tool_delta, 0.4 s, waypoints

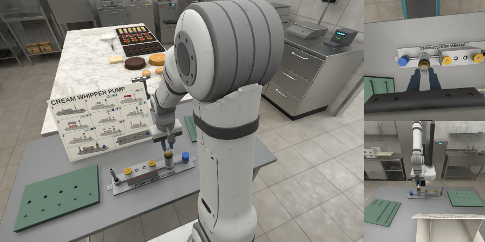R -58 561 447, 0 100 1, -93 0 -37, 19. Base. Camera 715, 0 68 73, 100 0 0

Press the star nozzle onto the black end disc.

R500500484500501500501
